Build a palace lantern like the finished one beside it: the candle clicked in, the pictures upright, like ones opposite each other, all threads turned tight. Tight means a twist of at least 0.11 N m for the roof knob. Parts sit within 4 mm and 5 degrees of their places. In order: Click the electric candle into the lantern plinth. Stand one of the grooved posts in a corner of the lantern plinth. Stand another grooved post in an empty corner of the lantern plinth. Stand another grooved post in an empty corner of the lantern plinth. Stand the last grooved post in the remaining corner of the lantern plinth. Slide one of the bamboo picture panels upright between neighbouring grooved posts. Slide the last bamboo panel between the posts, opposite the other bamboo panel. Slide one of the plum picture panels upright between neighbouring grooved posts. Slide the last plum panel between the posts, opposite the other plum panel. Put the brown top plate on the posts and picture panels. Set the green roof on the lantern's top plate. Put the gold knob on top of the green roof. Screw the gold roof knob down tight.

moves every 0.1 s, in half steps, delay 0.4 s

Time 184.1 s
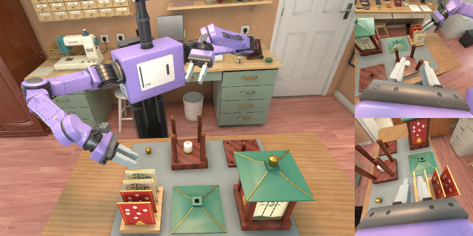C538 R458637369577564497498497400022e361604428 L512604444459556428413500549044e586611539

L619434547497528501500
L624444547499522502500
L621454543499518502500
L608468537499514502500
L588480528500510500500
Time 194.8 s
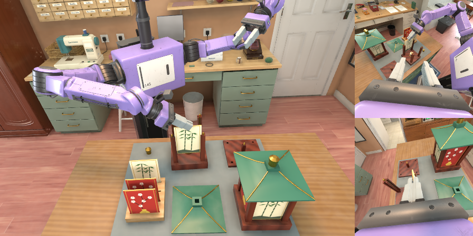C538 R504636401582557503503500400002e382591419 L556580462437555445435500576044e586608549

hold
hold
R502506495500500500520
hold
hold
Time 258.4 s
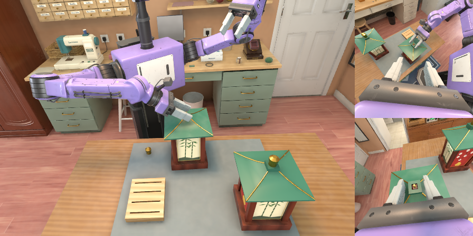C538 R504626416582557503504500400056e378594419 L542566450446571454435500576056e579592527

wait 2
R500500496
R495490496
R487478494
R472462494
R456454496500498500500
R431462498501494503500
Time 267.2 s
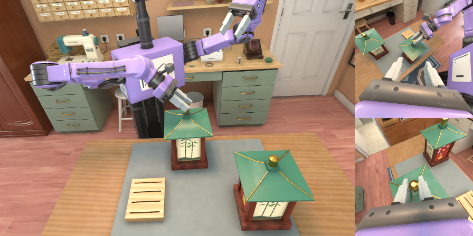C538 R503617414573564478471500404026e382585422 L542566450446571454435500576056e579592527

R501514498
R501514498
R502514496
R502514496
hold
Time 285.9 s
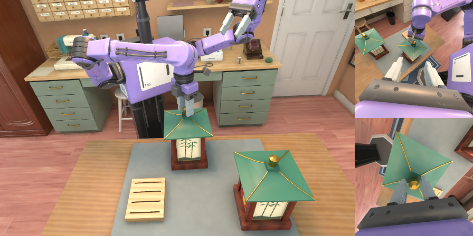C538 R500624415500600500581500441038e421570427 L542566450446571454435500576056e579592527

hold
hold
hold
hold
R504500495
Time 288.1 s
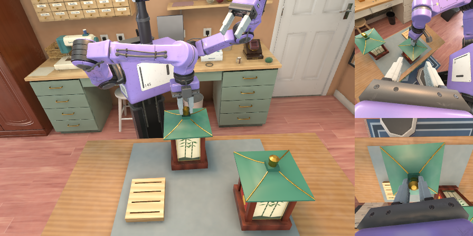C538 R500624415500600500599500516026e421571427 L542566450446571454435500576056e579592527

R502502496500648500500
R502502496500652500500
R503502497500654500500e478472519
R503502497500654500500
R502502496500654500500
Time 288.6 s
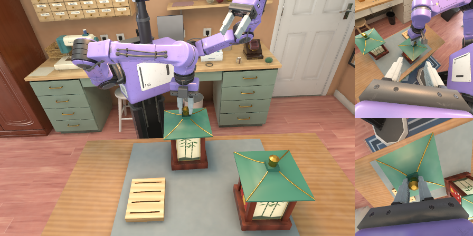C538 R500624415500600500590500456026e421571428 L542566450446571454435500576056e579592527

R502502496498654499500
R502502495498654499500
R502502495498656499500e478470525
R502502495498656499500
R502502496498656499500
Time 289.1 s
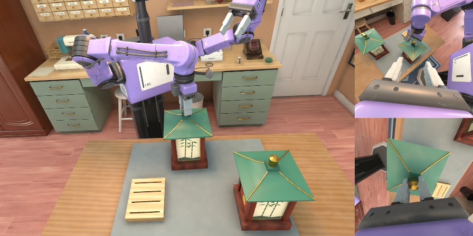C538 R500624415500600500521500402026e422569429 L542566450446571454435500576056e579592527

R503502497498654499500
R503502497500654500500
R502502496500654500500e483466534
R502502496500654500500
R502502496500654500500
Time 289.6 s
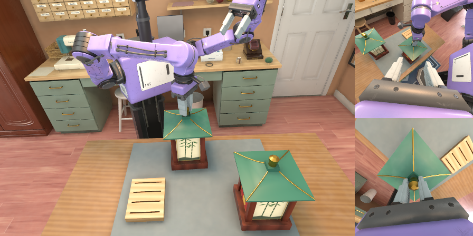C538 R500624415500600500422500438026e422566432 L542566450446571454435500576056e579592527

R503502497500654500500
R504502495500656500500
R504502495500656500500
R504502495500656500500e486462546
R502502496500654500500
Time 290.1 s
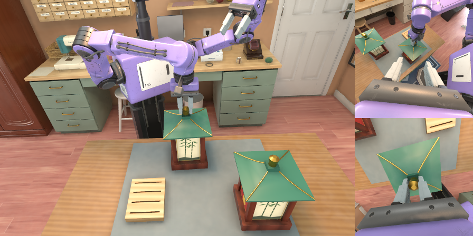C538 R500624415500600500402500522026e423563435 L542566450446571454435500576056e579592527

R502502496500654500500
R502502496500654500500
R502502496500654500500
R502502495500656500500e496462562
R502502495500632500500
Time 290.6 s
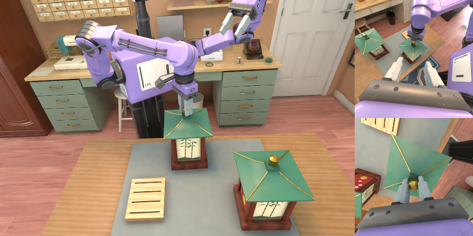C538 R500624415500600500467500594026e426560440 L542566450446571454435500576056e579592527

R502502495500588500500
R504502495500546500500
hold
R502502495
hold
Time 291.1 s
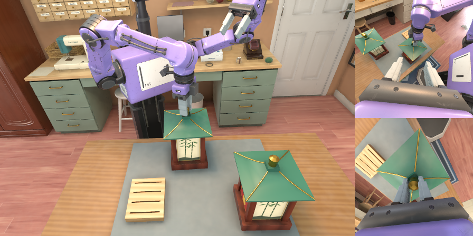C538 R500624415500600500558500581026e429557447 L542566450446571454435500576056e579592527

hold
R502502495500500500512
hold
hold
R503500497
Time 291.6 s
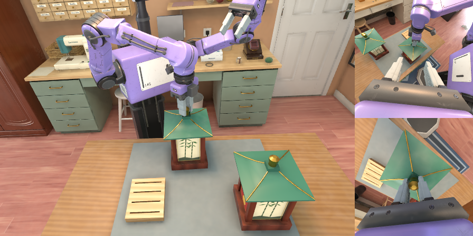C538 R500624415500600500568500573026e429557447 L542566450446571454435500576056e579592527

hold
hold
R503502497500476500500
R502502495500432500500
R502502495500390500500e460492495
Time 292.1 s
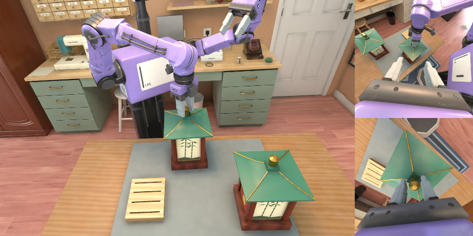C538 R500624415500600500568500573038e429557448 L542566450446571454435500576056e579592527

R502502495500364500500
R503502497500352500500
R503502497500348500500
R503502497499346502500
R502502495499346502500
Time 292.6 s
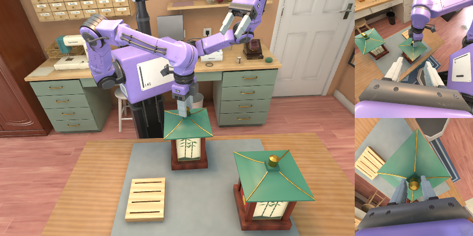C538 R500624415500600500522500597038e428558445 L542566450446571454435500576056e579592527

R502502495499346502500
R502502495502346501500
R503500497502346501500e465498491
R503500497502346501500
R503500497500346500500
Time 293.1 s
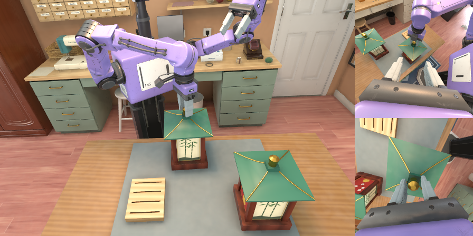C538 R500624415500600499438501578038e424561438 L542566450446571454435500576056e579592527

R504502495500346500500
R504502495500346500500
R502502495500346500500
R502502496502346501500
R502502496502346501500e472496499
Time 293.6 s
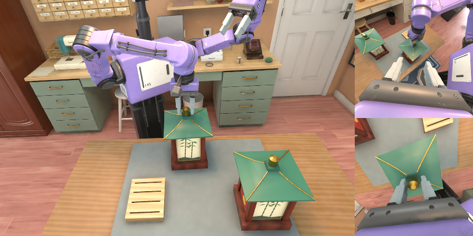C538 R500624415500600500402500480038e423565434 L542566450446571454435500576056e579592527

R503502497500346500500
R503502497500346500500
R503502497500344500500
R502502495499344502500
R504502495502346501500
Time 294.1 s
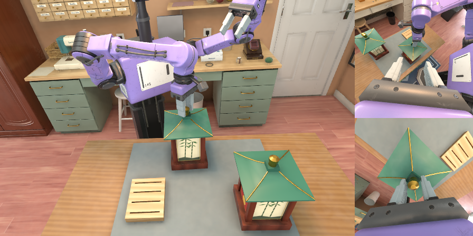C538 R500624415500600500455500411038e422567431 L542566450446571454435500576056e579592527

R504502495502346501500
R503502497502346501500
R503502497500346500500
R502502496500346500500e474490504
R502500496500346500500
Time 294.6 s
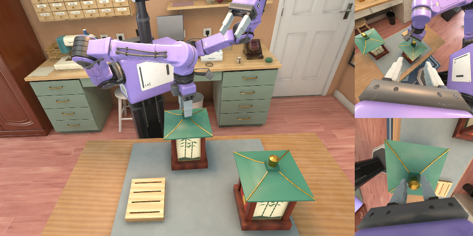C538 R500624415500600500552500414038e421570428 L542566450446571454435500576056e579592527

R502500496500370500500
R503502497500412500500
hold
R504502495
hold
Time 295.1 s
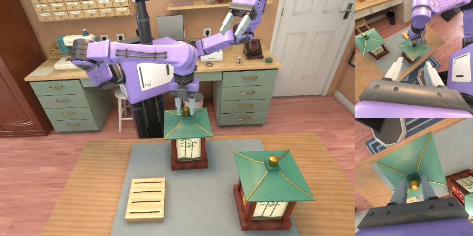C538 R500624415500600500600500496038e420571427 L542566450446571454435500576056e579592527

hold
hold
R503502497502500501481
hold
hold
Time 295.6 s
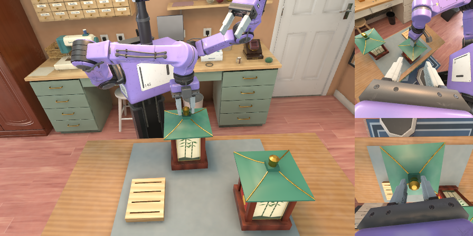C538 R500624415500600499599500516038e420571427 L542566450446571454435500576056e579592527

R502502496
R502502496499500502492
hold
R502502496500524500500
R502502496500566500500
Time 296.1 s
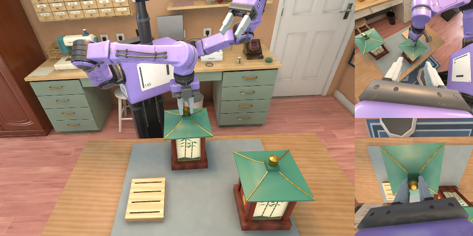C538 R500624415500600500599500516026e421572427 L542566450446571454435500576056e579592527

R502502496500608500500
R502502495500636500500
R504502495500648500500
R502502495500652500500e480472520
R503502497500654500500
R502502496500654500500
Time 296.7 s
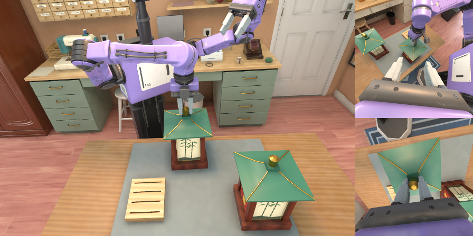C538 R500624415500600500597500474026e421571427 L542566450446571454435500576056e579592527

R503502497500656500500
R502502496500656500500
R502502496500656500500
R502502496500654500500
R502502496500654500500e480470526
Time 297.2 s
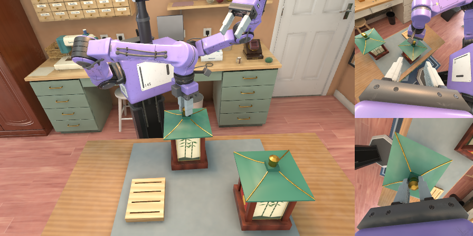C538 R500624415500600500540500408026e421569429 L542566450446571454435500576056e579592527

R503502497500654500500
R504502495500654500500
R503504497500654500500
R502504495498656499500
R502504496498656499500e480464535
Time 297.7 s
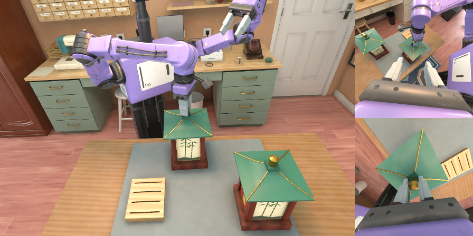C538 R500624415500600500444500417026e422567431 L542566450446571454435500576056e579592527

R502504496500656500500
R502504496500654500500
R502504495500654500500
R504504495500654500500
R504504495500654500500
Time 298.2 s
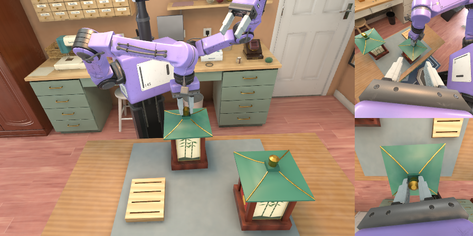C538 R500624415500600500401500513026e423564434 L542566450446571454435500576056e579592527

R502504495500654500500e488462547
R502504496500654500500
R502504496500656500500
R503504497500656500500
R502504495500656500500e496462562
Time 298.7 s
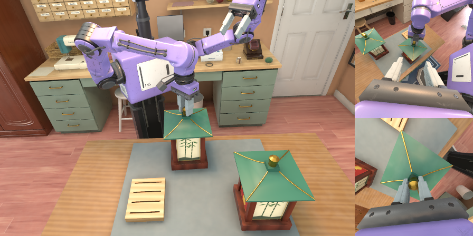C538 R500624415500600500457500590026e425561439 L542566450446571454435500576056e579592527

R502502495500630500500
R502502495500588500500
hold
hold
hold
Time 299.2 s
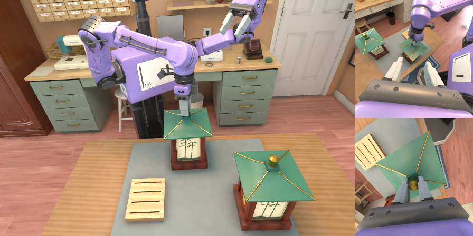C538 R500624415500600500545500589026e428557446 L542566450446571454435500576056e579592527

hold
hold
R504502495500500500512
hold
hold
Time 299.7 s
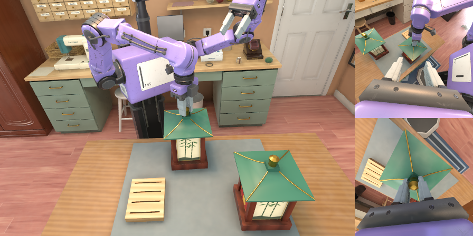C538 R500624415500600500568500573026e429557447 L542566450446571454435500576056e579592527

R502502496
hold
hold
R503502497500476500500e475482522
R504502495500434500500
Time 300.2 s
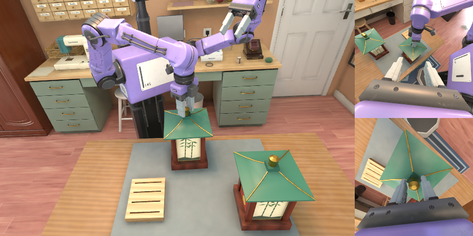C538 R500624415500600500568500573038e429557447 L542566450446571454435500576056e579592527

R504502495500392500500
R502502495500364500500
R502502495500352500500
R502500495499348502500
R503500497499346502500
R503500497499346502500
R503502497500346500500e464498488
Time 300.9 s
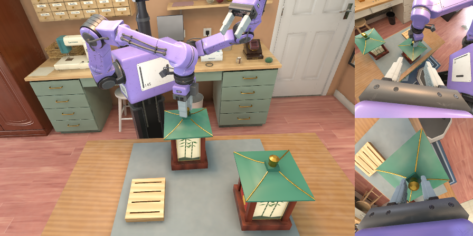C538 R500625415500600500523500597038e427559443 L542566450446571454435500576056e579592527

R502502495502346501500
R502502495502346501500
R502502495502346501500
R504502495500346500500
R503502497500346500500
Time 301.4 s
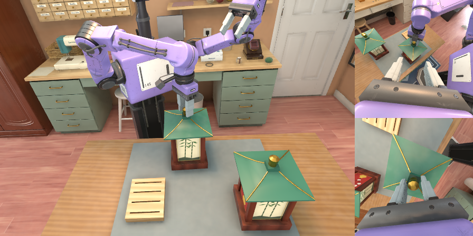C538 R500624415500600499430500572038e424562437 L542566450446571454435500576056e579592527

R503502497500346500500
R502502496500346500500e469496497
R503502497502344501500
R502500496502344501500
R503500497502346501500
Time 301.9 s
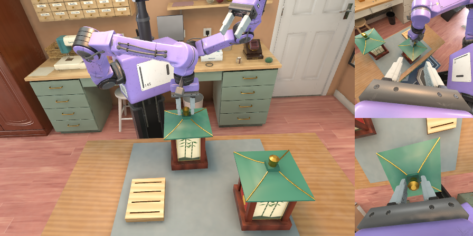C538 R500625415500600500402500480038e422565433 L542566450446571454435500576056e579592527

R502502495500346500500
R504502495500346500500
R504502495500346500500
R503502497500346500500
R503502497502346501500e473492501
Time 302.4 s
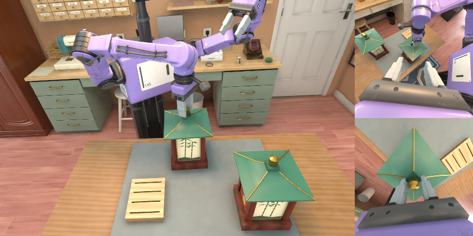C538 R500624415500600500474500403038e422568430 L542566450446571454435500576056e579592527

R503502497502346501500
R502502496502346501500
R502502496500344500500
R502502495500344500500
R504502495500368500500
